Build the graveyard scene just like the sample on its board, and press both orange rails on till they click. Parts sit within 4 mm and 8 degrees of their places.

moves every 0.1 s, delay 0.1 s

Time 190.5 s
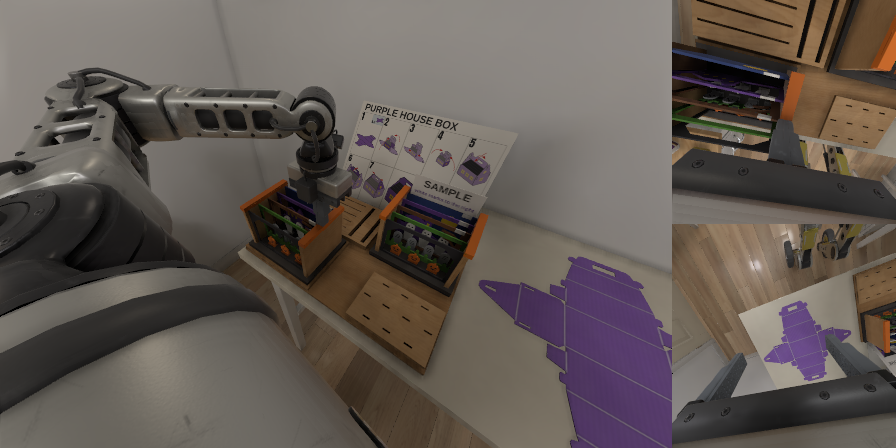C545 R609518228500600500428500569110e588482162 L493585334501600501580499441000e420529331 E543545

L499513501
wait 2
L499507501
L499499501
L500487500
L501472498502500499500
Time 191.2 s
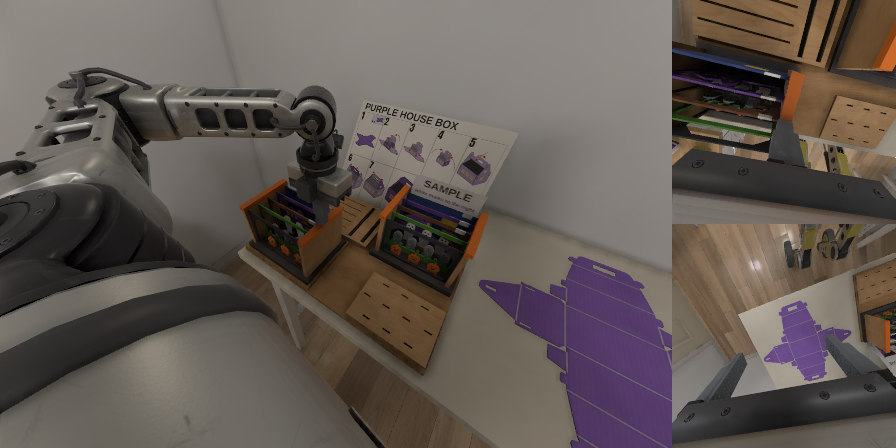C545 R609518228500600500428500569110e588482162 L492584334500600500580500441000e420529331 E543545

L504463493506500496500
L507460489509500493540
L507461487510500493540
L507464488510500493540e501487499
L506474491507500495540e502488500
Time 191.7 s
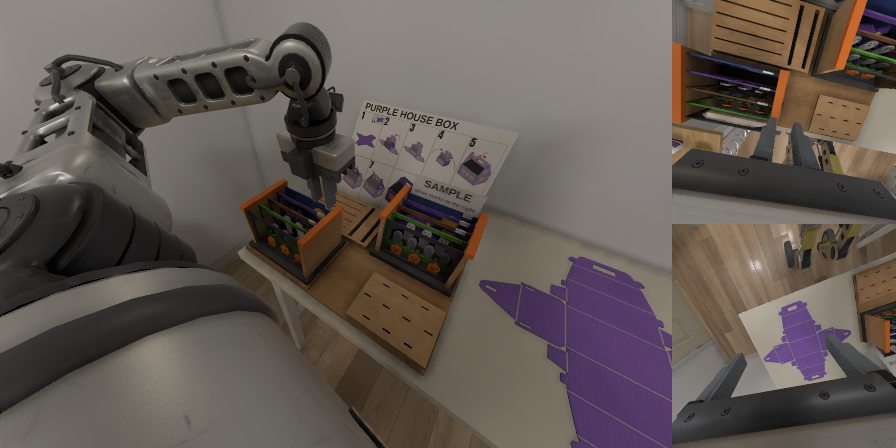C545 R609518228500600500428500569110e588482162 L495566329509599512580500441037e420526330 E543545

L503484495504500497540e502496501
L501493498502500499534e501499501
hold
hold
hold
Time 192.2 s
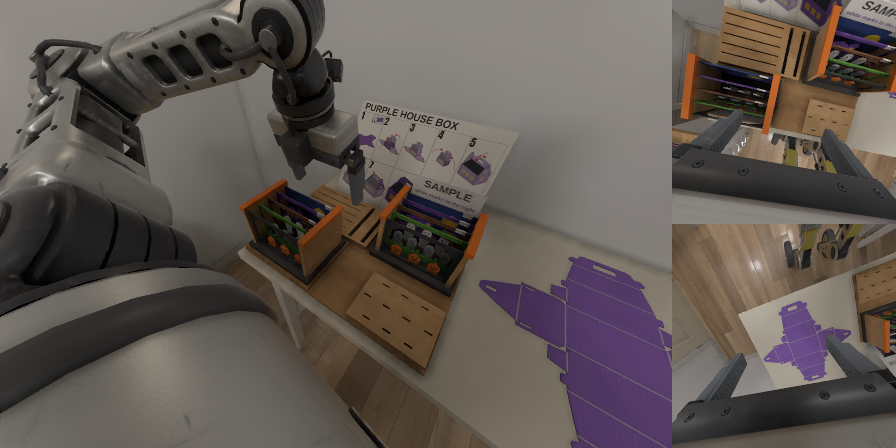C545 R609518228500600500428500569110e588482162 L496557327514597520581500441110e420523330 E543545

hold
hold
hold
hold
hold
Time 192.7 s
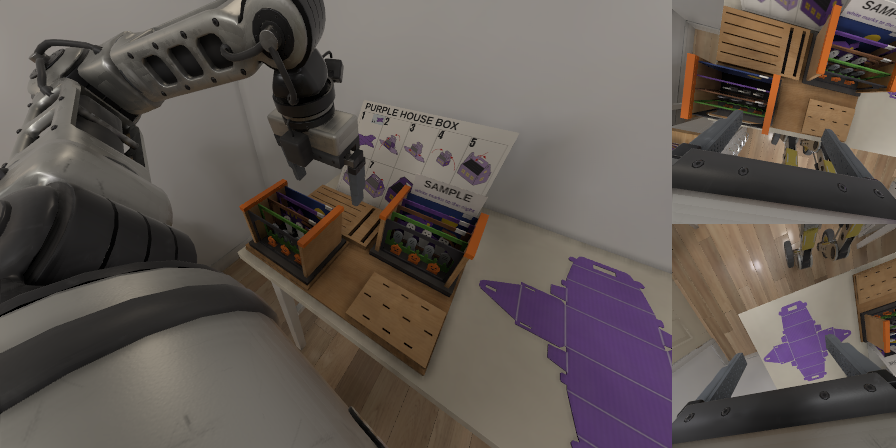C545 R609518228500600500428500569110e588482162 L496557327514597520581500441110e420523330 E543545

hold
hold
hold
hold
hold
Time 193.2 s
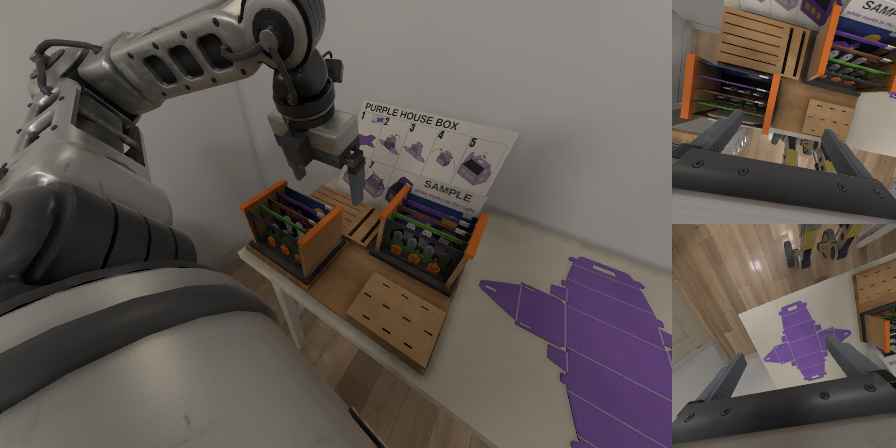C545 R609518228500600500428500569110e588482162 L496557327514597520581500441110e420523330 E543545

done
